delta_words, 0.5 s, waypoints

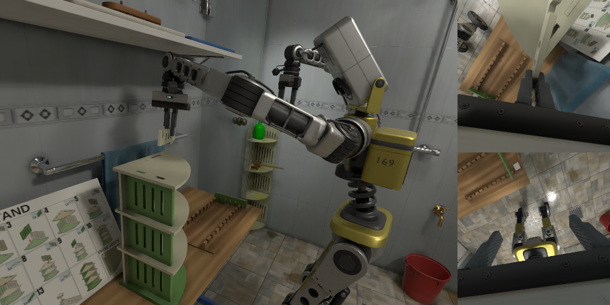R 257 81 1074, 0 100 0, 61 0 79, 110. L -175 174 764, -3 99 -14, -100 -3 3, 7. Base. Camera 602, 2 28 96, 100 -8 0

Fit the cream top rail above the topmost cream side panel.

R right 0 L left 33 down 10 near 90 tipaway 8 cw 24 tipright 3 close 7
